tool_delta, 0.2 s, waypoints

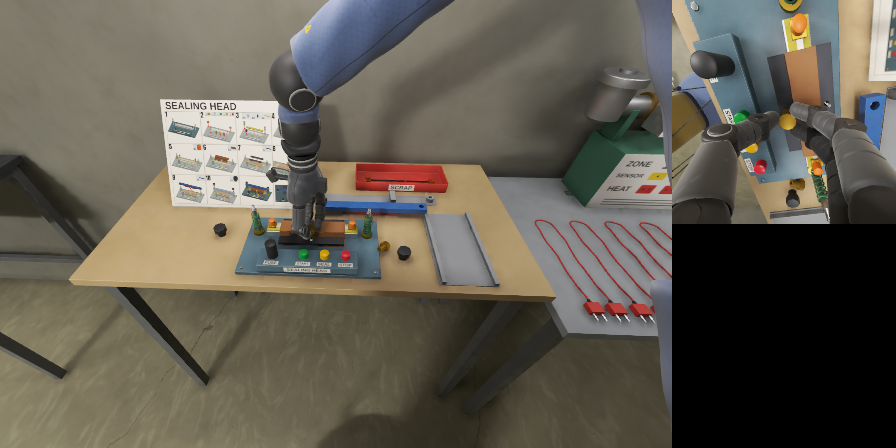R -68 502 512, 0 100 -1, 30 1 95, 12, tips 0 -17 177, 15 17 178, -15 20 178. Base. Head -4 43. Camera 572, 0 69 72, 100 0 0

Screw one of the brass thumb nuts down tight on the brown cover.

R500500505500500500488t500508497i500495499m500490497 B500500500
